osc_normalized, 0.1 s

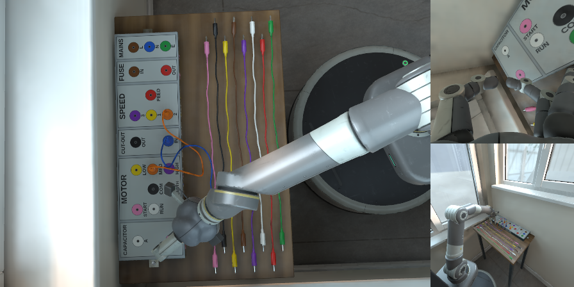R 765 30 100, 69 12 -71, -67 -27 -69, 14, tips 0 -20 158, 30 125 157, 0 17 160, -30 125 157. Base. Camera 614 12 1373, -4 -11 -99, -90 43 -1

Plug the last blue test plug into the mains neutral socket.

[0.020, 0.046, 0.001, 0.000, 0.000, 0.000, 0.83, 0.000, 0.000, 0.000, 0.000, 0.000, 0.000, 0.000, 0.000, 0.000, 0.000, 0.000, 0.000, 0.000, 0.000, 0.000]
